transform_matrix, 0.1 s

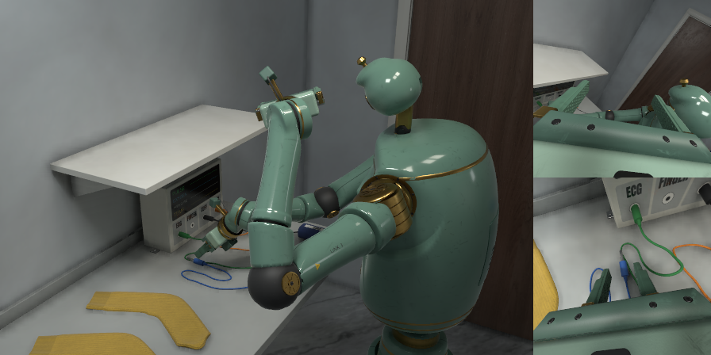R 610 51 55, 67 -10 -73, -14 -99 0, 41. L 310 170 561, 33 -94 -7, -90 -34 29, 110. Base. Camera -86 1271 868, 35 -85 -39, -93 -38 0
right matrix: 0.724 -0.144 0.674 0.610 -0.106 -0.990 -0.097 0.051 0.681 -0.002 -0.732 0.055; gripper: 0.041
left matrix: 0.299 -0.895 0.330 0.310 0.033 -0.335 -0.941 0.170 0.954 0.293 -0.071 0.561; gripper: 0.110
base: 0.000 0.000 0.000

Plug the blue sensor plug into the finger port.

right matrix: 0.724 -0.144 0.674 0.616 -0.106 -0.990 -0.097 0.051 0.681 -0.002 -0.732 0.042; gripper: 0.032
